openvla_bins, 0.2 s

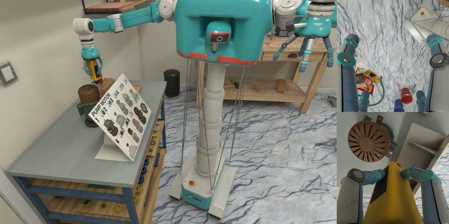R -372 -203 993, 2 83 55, 84 29 -47, 35, tips 0 -25 122, 24 0 122, 0 24 122, -24 0 122. L 415 -161 612, 3 83 56, -89 -24 40, 126, tips 0 73 123, 73 0 123, 0 -73 123, -73 0 123. Base. Camera 1528, -3 -83 -56

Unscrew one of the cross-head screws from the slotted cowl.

126 128 130 128 128 128 42 128 128 128 128 128 128 128 128 128 128 128 128 128 128 128 128 128 128 255 128 128 128 128 128 128 128 128 128 128 128 128 128 128 128
